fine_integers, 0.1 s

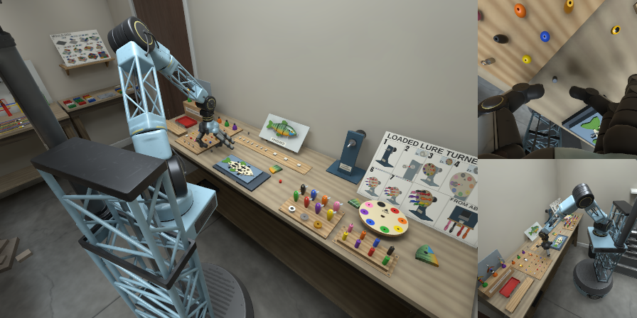R 632 174 41, -1 -1 -100, 35 -93 0, 43, tips 0 -35 158, 30 125 157, 0 31 160, -30 124 157. Base. Camera -332 -458 773, 73 35 -59, 40 -92 -4
63208,17430,4070,30855,5655,-122,4280,0,-3487,15810,3034,12476,15677,0,3123,16008,-3035,12437,15735,0,0,0

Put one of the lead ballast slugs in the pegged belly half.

63342,17768,3327,30682,6725,-104,2467,0,-2471,15811,3034,12426,15696,0,2114,16010,-3034,12357,15769,0,0,0
